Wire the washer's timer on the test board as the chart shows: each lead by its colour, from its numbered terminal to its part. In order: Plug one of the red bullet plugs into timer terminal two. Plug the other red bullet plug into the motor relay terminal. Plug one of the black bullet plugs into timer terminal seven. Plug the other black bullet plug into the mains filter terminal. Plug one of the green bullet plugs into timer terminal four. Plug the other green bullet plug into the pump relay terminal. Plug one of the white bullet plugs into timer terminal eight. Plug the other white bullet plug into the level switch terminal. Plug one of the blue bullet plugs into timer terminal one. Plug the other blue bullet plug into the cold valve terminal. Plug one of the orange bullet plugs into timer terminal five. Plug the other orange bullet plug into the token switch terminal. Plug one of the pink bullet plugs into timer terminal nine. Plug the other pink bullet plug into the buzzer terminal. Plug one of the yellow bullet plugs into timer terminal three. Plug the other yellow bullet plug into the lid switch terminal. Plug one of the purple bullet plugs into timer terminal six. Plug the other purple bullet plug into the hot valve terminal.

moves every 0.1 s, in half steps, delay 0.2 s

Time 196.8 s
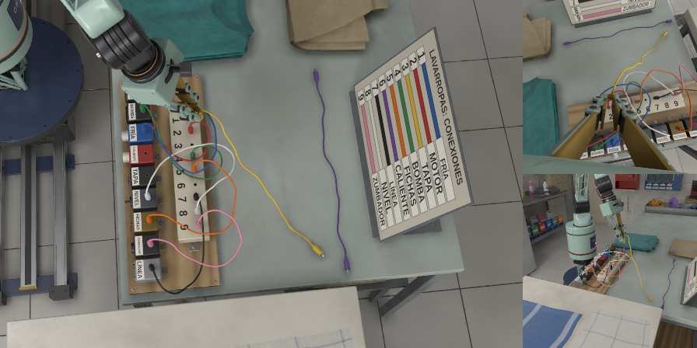C570 R473875420535594498481505402011e374722483

hold
R500502500
hold
hold
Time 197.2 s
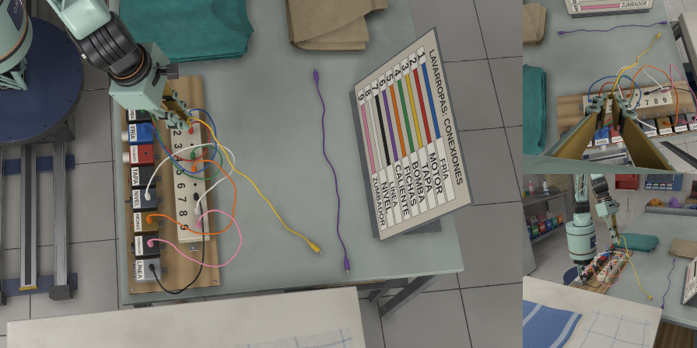C570 R469876417534594495484501401011e373721483

hold
hold
hold
R501524497
R501548497
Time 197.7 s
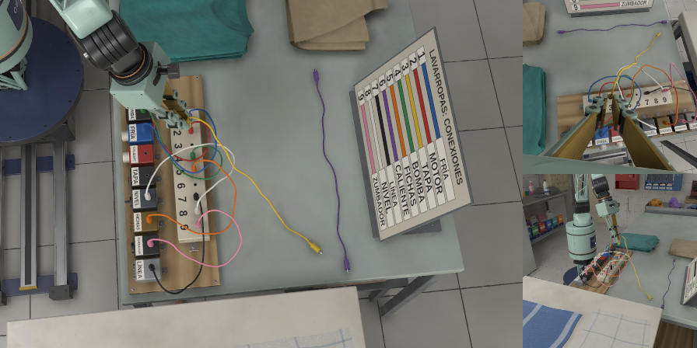C570 R469876417534594495483501401011e373721483

R503562497501500497500
R502556499501500497500
R501556497502500499500
R501558497502500499500
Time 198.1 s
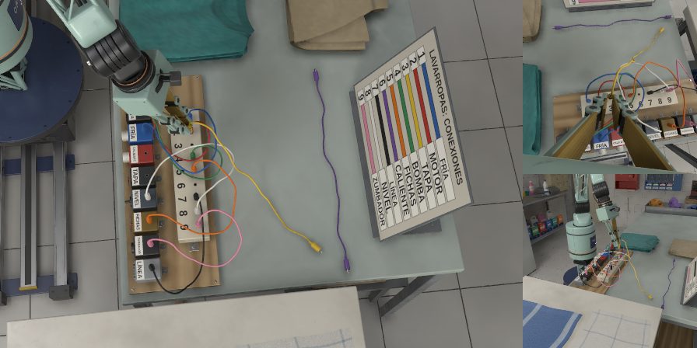C570 R469884417534594495484501401011e376724479

R499548498
R500540500
R498530501
R500526500
